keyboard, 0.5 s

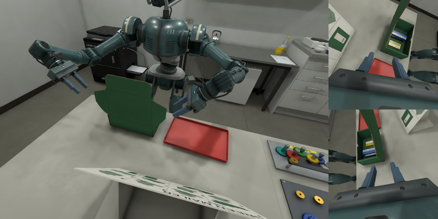R -357 379 592, 68 71 -21, -29 0 -96, 40. L 74 388 480, -68 73 12, 14 -4 99, 53. Base. Camera 1387, 4 63 77, 100 -6 0

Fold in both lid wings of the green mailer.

L> a2 r12 s16 e8 j2
